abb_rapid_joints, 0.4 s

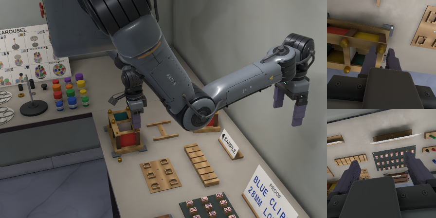R joints 24 -9 -10 79 -14 -105 26, 546 -97 368, 0 0 -100, 0 -100 0, 94. L joints -21 50 -33 96 -32 -42 77, 173 349 121, 0 0 -100, 0 -100 0, 24. Torso joints 752. Base. Camera -82 -958 1035, 23 81 -54, 96 -29 -3
T_ROB_R: MoveAbsJ [23.8,-8.5,-10.1,79.4,-14.2,-104.8,26.5], vmax, fine, tool0;
T_ROB_R: g_MoveTo 94.0;
T_ROB_L: MoveAbsJ [-21.2,50.3,-33.1,95.8,-32.4,-41.7,76.9], vmax, fine, tool0;
T_ROB_L: g_MoveTo 23.9;
Set_torso [752.0];
Set_base [0.0,0.0,0.0];

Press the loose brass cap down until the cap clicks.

T_ROB_L: MoveAbsJ [-21.2,50.2,-33.1,95.8,-32.4,-41.7,76.9], vmax, fine, tool0;
T_ROB_L: g_MoveTo 0.0;
Set_base [-0.1,-0.1,0.0];
